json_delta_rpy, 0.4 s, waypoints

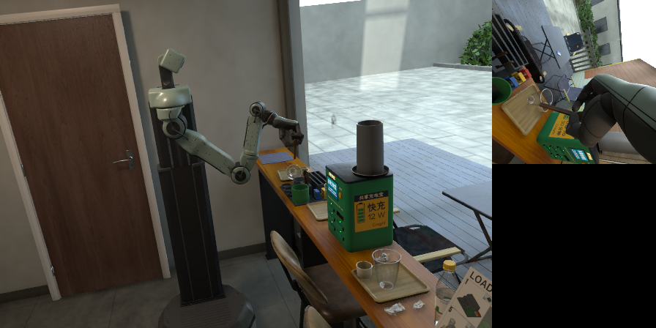R 245 561 336, 57 11 -81, -7 99 9, 0, tips 22 43 129, 25 67 131, 8 53 81, -13 50 72. Base. Camera 2071 5 881, -94 15 -31, 20 98 -11

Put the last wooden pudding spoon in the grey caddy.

{"arm": {"position": {"x": 0.9, "y": 0.0, "z": -0.2}, "rotation": {"roll": 0.0, "pitch": 0.1, "yaw": 0.0}, "thumb": {"thumb_x": 0.2, "thumb_y": 2.0, "thumb_z": -1.0}, "index": {"index_x": 0.0, "index_y": -2.0, "index_z": -1.0}, "middle": {"middle_x": 0.0, "middle_y": 0.1, "middle_z": -0.4}, "ring": {"ring_x": 0.0, "ring_y": -0.2, "ring_z": -0.3}}, "base": {"forward": -82.4, "left": 0.0, "turn_left": 0.0}}
